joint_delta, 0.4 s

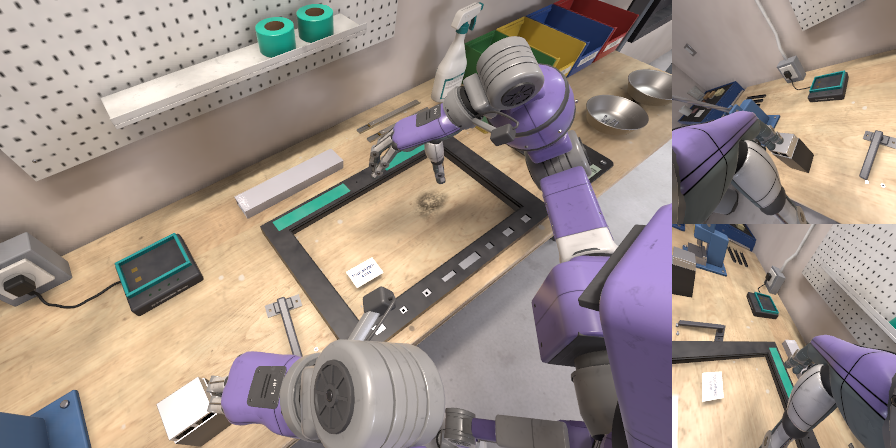R joints 23 86 60 115 93 -102 22, 381 -411 235, 0 0 -100, 100 0 0, 96, tips 15 -12 123, 21 106 124, 4 106 125, -13 107 122. L joints 149 18 -79 95 80 -98 76, 517 -23 244, 0 0 -100, -100 0 0, 96, tips 15 12 123, 21 -106 124, 4 -106 125, -13 -107 122. Torso joints 328. Camera 427 33 692, 12 -56 -82, -99 -17 -2

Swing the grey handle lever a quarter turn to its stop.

R476534465523507569525488t500511501i500489501m500488500r500488500 L500501500500500501499500
